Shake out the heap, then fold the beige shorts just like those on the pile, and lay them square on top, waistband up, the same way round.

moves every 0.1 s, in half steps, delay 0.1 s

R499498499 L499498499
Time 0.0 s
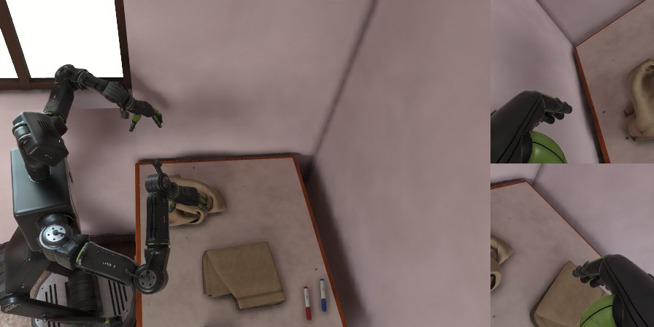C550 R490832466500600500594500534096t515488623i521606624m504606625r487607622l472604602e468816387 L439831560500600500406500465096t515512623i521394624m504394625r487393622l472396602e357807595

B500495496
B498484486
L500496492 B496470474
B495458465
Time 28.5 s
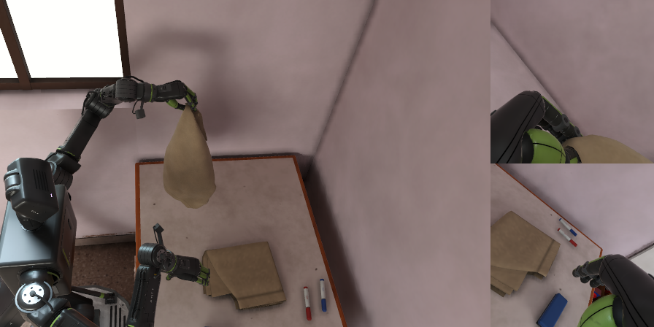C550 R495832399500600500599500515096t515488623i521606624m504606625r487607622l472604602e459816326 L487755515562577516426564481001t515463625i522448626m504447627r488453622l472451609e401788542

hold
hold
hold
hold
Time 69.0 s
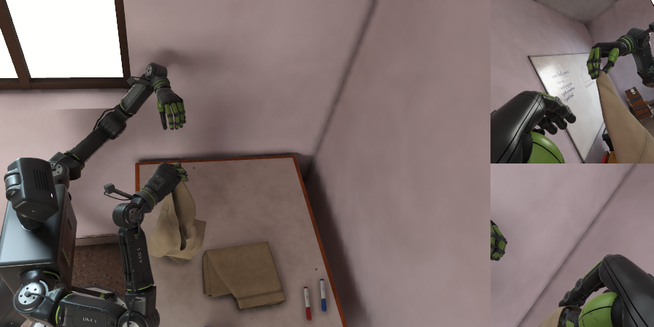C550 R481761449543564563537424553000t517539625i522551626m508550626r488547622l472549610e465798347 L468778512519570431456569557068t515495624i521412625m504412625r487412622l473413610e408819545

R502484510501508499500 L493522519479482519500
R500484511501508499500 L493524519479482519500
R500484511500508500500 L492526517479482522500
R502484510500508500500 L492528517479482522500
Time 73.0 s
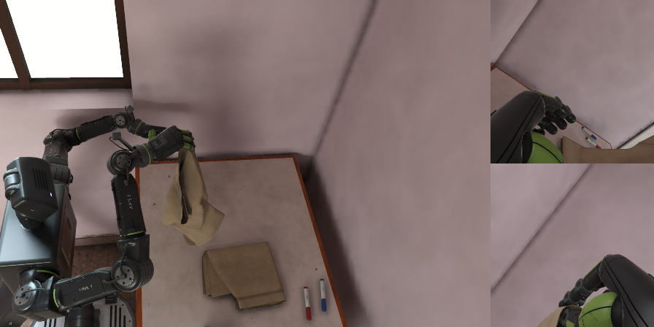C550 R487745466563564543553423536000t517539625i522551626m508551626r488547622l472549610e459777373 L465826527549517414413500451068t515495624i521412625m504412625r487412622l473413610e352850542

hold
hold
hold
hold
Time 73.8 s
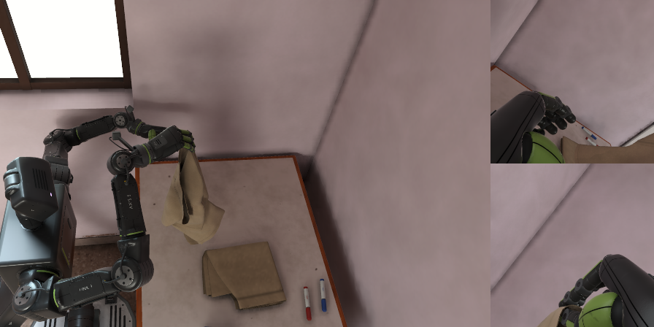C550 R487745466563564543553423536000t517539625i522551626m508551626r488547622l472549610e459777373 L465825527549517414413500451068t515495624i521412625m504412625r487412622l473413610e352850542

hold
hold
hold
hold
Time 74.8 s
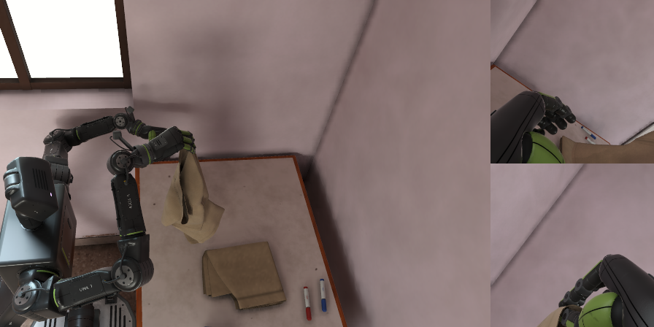C550 R488745465564564543555423532000t517539625i522551626m508551626r488547622l472549610e459777373 L465826525549517414413500451068t515495624i521412625m504412625r487412622l473413610e352850542

R512498473516518507500 L506500467e497488506
R511500474516520507500 L506500467e499486507
R512500476516520507500e497496500 L505500466e500488506
R514500474517520508500 L505500466e500486506
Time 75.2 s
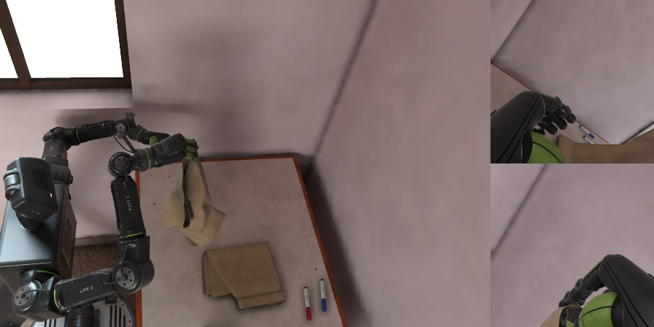C550 R491746460566562542563424515000t517539625i522551626m508551626r488547622l472549610e459778373 L467826518549517415413500450068t515495624i521412625m504412625r487412622l473413610e351847543

R514500471517520508500 L506500465500498500500
R516500471519522510500 L508500460
R516500471519522510500 L508500460
R515502470519524510500 L508502460500498500500
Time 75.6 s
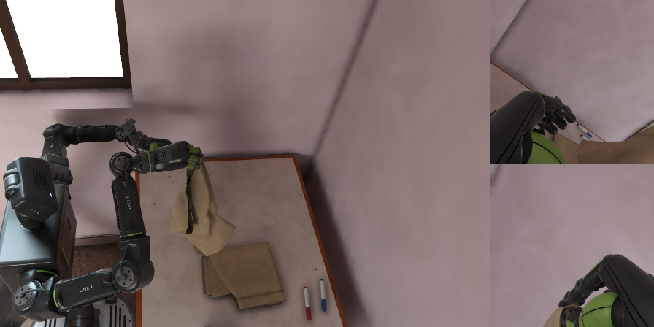C550 R495746455569561540568427494000t516539625i522551626m508551626r488547622l472549610e459777373 L469827511550517415414500449068t515495624i521412625m504412625r487412622l473413610e351843545

R516502469520524511500 L509502459
R516500469520524511500 L509502456
R516500469520524511500e492488503 L509500456
R518500467521526509500e487478496 L508500455500498500500
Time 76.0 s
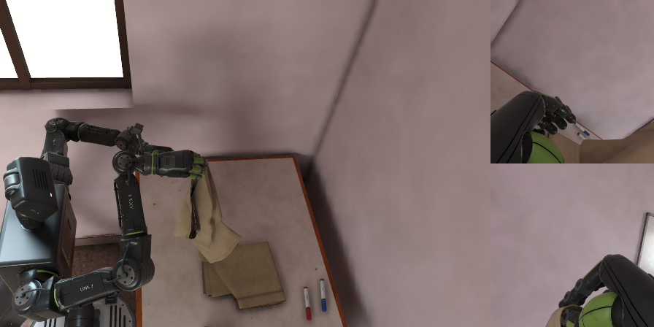C550 R500747448570561536571436471000t516539625i522551626m509551626r488547622l472549610e459778374 L472828502551517416414500448068t515495624i521412625m504412625r487412622l473413610e353836548

R519500466521526509500e487476496 L506500453
R518500467520526511500e487478499 L508500455
R518502470520526511500e486480503 L509502456
R518502470521524509500e484480502 L510502457500498500500
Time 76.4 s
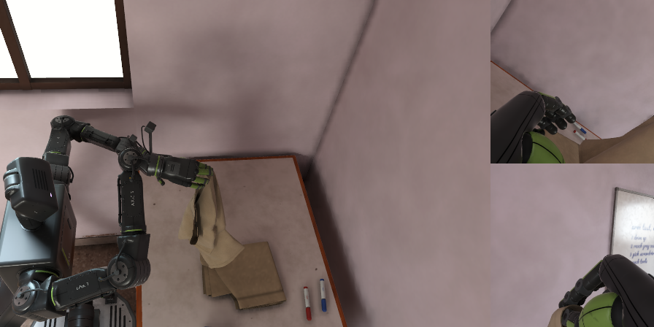C550 R505748441572561532567448448000t516539625i522551626m509551626r488547622l472549610e457773373 L474829493552517416415500448068t515495624i521412625m504412625r487412622l473413610e359834549

R518500470521524509500e486480500 L509502459e537538494
R516500469519522510500e486480503 L508500460
R514500471519522510500e486482506 L508500460500498500500
R514500471519522510500e487484507 L508502460
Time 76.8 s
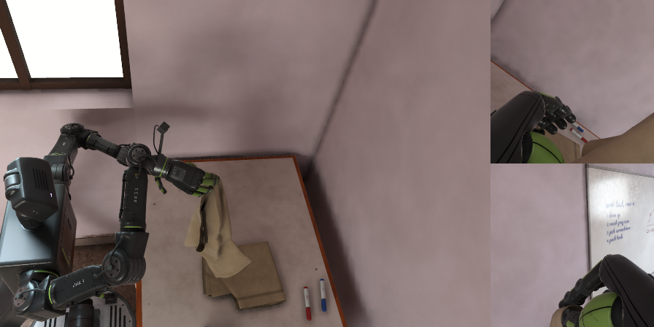C550 R509749435573561529560462429000t516539625i522550626m509552626r488547622l472549610e454769373 L477829484553517417416500446068t515495624i521412625m504412625r487412622l473413610e366843548

R514498474517520508500e486482509 L506500462
R515500473517520508500e485484507 L506500465
R514500474517520508500e486486509 L505500466
R512500476514518508500e487486510 L505500469500498500500
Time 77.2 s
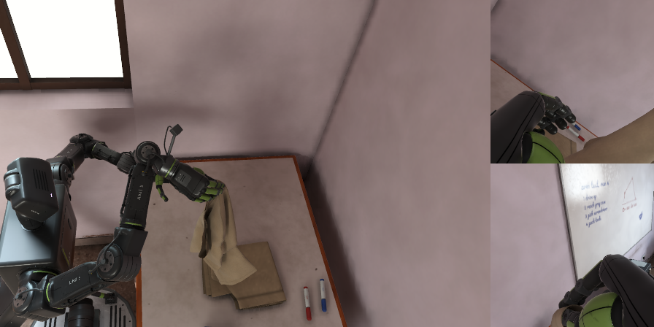C550 R513750430574562526549476416000t516539625i522550626m509552626r488547622l472549610e451765374 L479830476553517417416500446068t515495624i521412625m504412625r487412622l473413610e375853544

R511500477514518508500e486486512 L505500469
R511500477514518508500e483488512 L505500469
R511498477514516505500 L505500472
R504498484509510503500 L502498480
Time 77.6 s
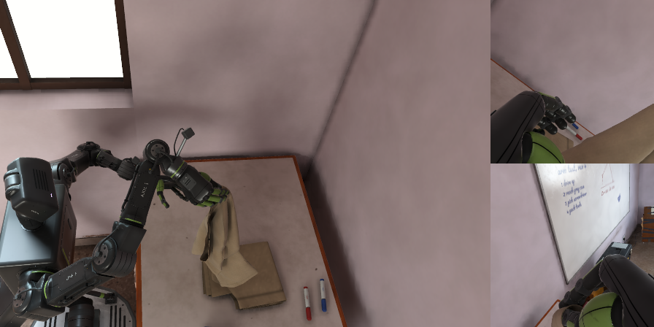C550 R516750425573564523539489408000t515539625i522550626m509552627r488547622l472549610e448762376 L480831470554517418416500445068t515495624i521412625m504412625r487412622l473413610e381860539

R498498493 L500498492
hold
hold
hold
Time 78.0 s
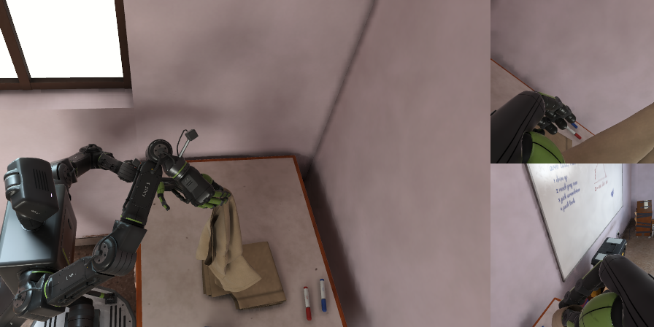C550 R517750424573564522536491407000t515539625i522550626m509552627r488547622l472549610e447762377 L481831469554517418416500445068t515495624i521412625m504412625r487412622l473413610e384862537

hold
hold
hold
hold
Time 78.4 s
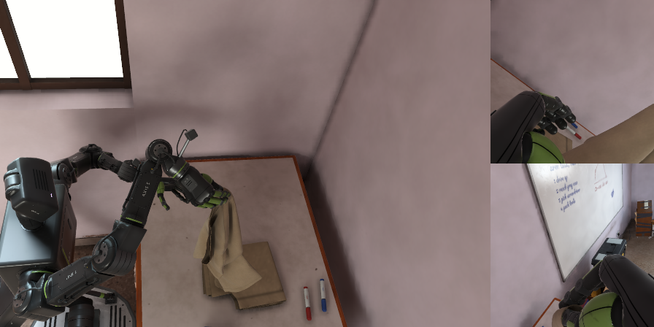C550 R517750424573564522536491407000t515539625i522550626m509552627r488547622l472549610e447762377 L481831469554517418416500445068t515495624i521412625m504412625r487412622l473413610e384862537

hold
hold
hold
hold
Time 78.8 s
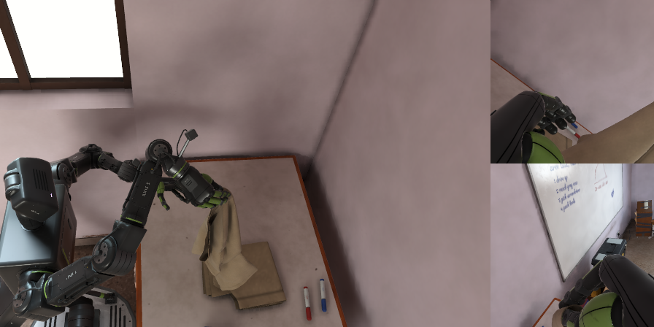C550 R517750424573564522536491407000t515539625i522550626m509552627r488547622l472549610e447762377 L481831469554517418416500445068t515495624i521412625m504412625r487412622l473413610e384862537

hold
hold
hold
hold
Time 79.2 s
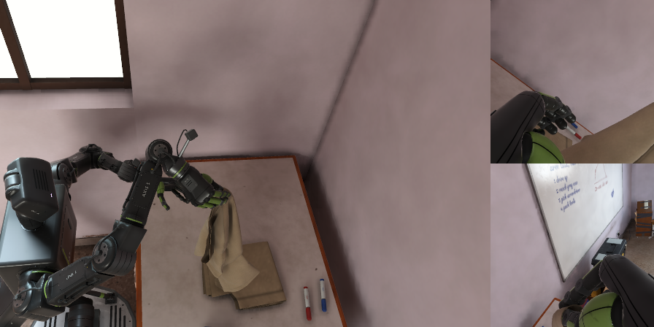C550 R517750424573564522536491407000t515539625i522550626m509552627r488547622l472549610e447762377 L481831469554517418416500445068t515495624i521412625m504412625r487412622l473413610e384862537

hold
hold
hold
hold
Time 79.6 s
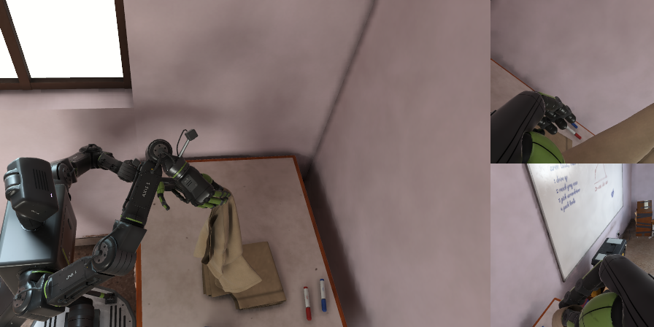C550 R517750424573564522536491407000t515539625i522550626m509552627r488547622l472549610e447762377 L481831469554517418416500445068t515495624i521412625m504412625r487412622l473413610e384862537

hold
hold
hold
hold
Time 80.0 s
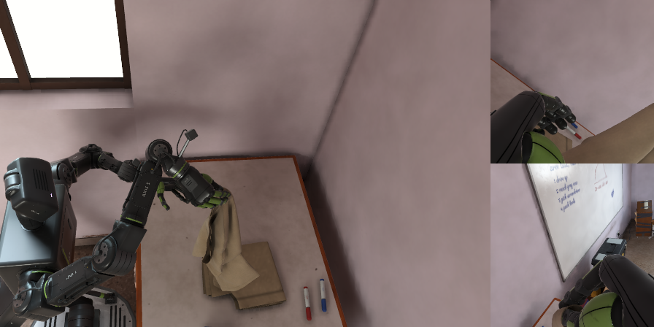C550 R517750424573564522536491407000t515539625i522550626m509552627r488547622l472549610e447762377 L481831469554517418416500445068t515495624i521412625m504412625r487412622l473413610e384862537

hold
hold
hold
hold
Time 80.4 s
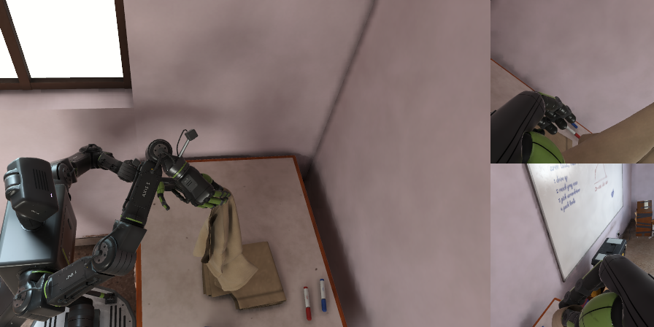C550 R517750424573564522536491407000t515539625i522550626m509552627r488547622l472549610e447762377 L481831469554517418416500445068t515495624i521412625m504412625r487412622l473413610e384862537

hold
hold
hold
hold
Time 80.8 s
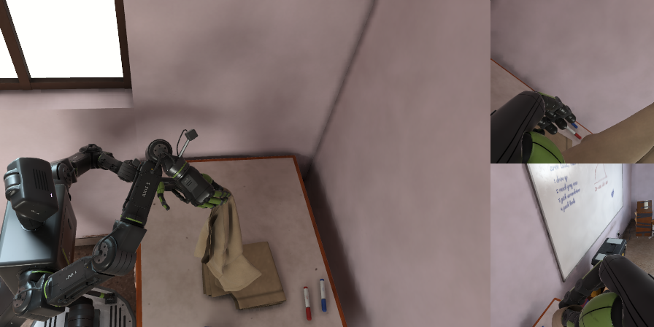C550 R517750424573564522536491407000t515539625i522550626m509552627r488547622l472549610e447762377 L481831469554517418416500445068t515495624i521412625m504412625r487412622l473413610e384862537

hold
hold
hold
hold
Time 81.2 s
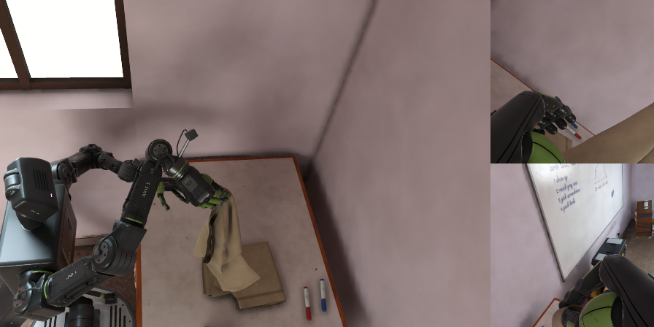C550 R517750424573564522536491407000t515539625i522550626m509552627r488547622l472549610e447762377 L481831469554517418416500445068t515495624i521412625m504412625r487412622l473413610e384862537

hold
hold
hold
hold
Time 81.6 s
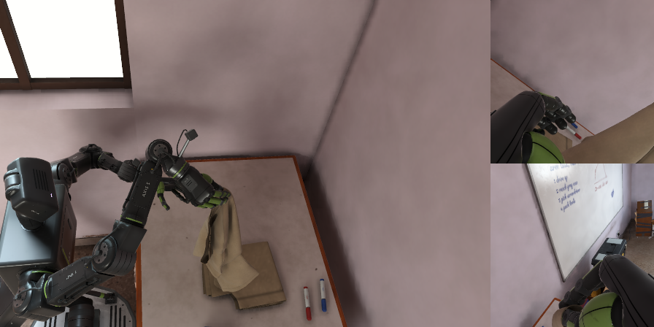C550 R517750424573564522536491407000t515539625i522550626m509552627r488547622l472549610e447762377 L481831469554517418416500445068t515495624i521412625m504412625r487412622l473413610e384862537

hold
hold
hold
hold
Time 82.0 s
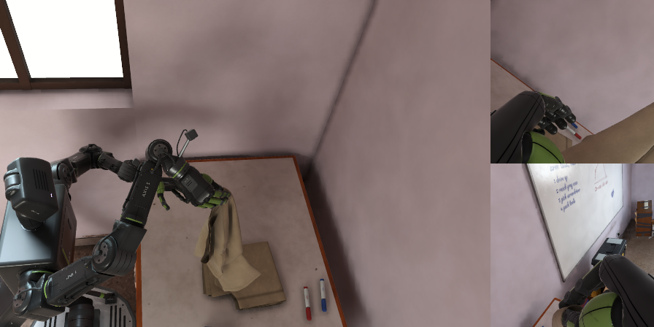C550 R517750424573564522536491407000t515539625i522550626m509552627r488547622l472549610e447762377 L481831469554517418416500445068t515495624i521412625m504412625r487412622l473413610e384862537

hold
hold
hold
hold
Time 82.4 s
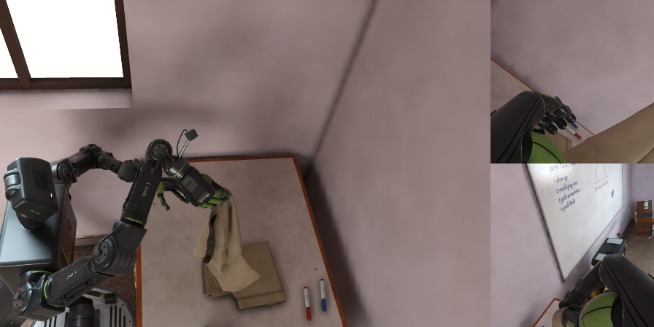C550 R517750424573564522536491407000t515539625i522550626m509552627r488547622l472549610e447762377 L481831469554517418416500445068t515495624i521412625m504412625r487412622l473413610e384862537

hold
hold
hold
hold
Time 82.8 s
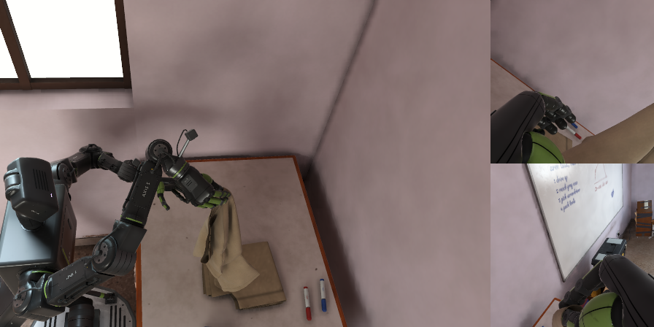C550 R517750424573564522536491407000t515539625i522550626m509552627r488547622l472549610e447762377 L481831469554517418416500445068t515495624i521412625m504412625r487412622l473413610e384862537

hold
hold
hold
hold
hold
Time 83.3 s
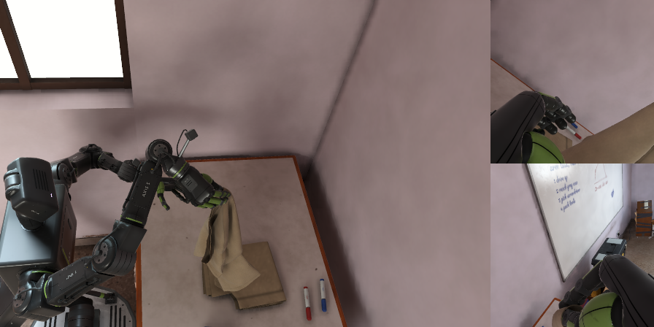C550 R517750424573564522536491407000t515539625i522550626m509552627r488547622l472549610e447762377 L481831469554517418416500445068t515495624i521412625m504412625r487412622l473413610e384862537

hold
hold
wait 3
R496498493492500506500
R494500489483502512500
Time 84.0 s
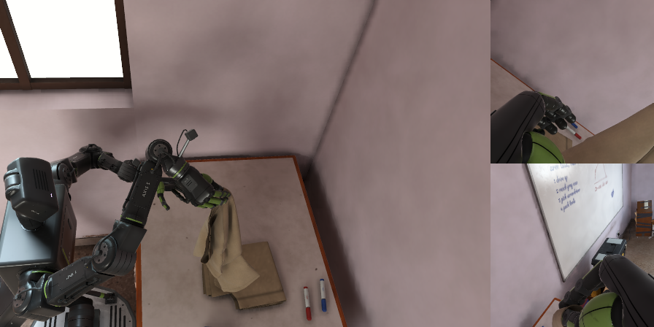C550 R517750424573564522536491407000t515539625i522550626m509552627r488547622l472549610e447762377 L481831469554517418416500445068t515495624i521412625m504412625r487412622l473413610e384862537

R491502489479504513500
R491502489478504515500e484492529
R490502487476504516500e481490532
R490502485473504516500e484496534
